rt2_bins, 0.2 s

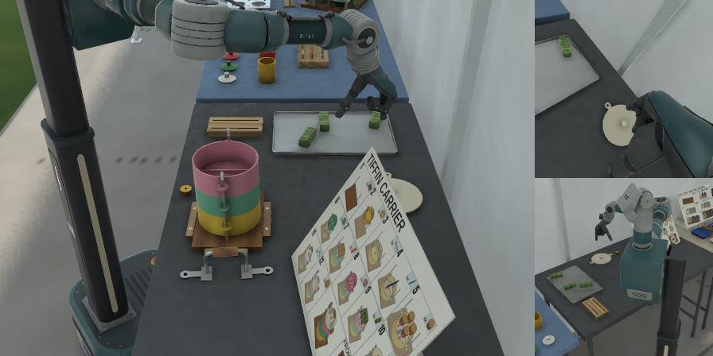R 411 -547 211, -22 16 -96, 94 -23 -26, 71, tips 15 -12 123, 16 104 124, 6 43 75, -10 40 67, -21 39 60. Base. Camera -418 -1400 867, 45 68 -58, 83 -56 -1

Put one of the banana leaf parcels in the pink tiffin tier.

0 128 128 128 128 128 128 67 128 128 128 128 128 128 128 128 128 128 128 128 128 128 128 128 102 142
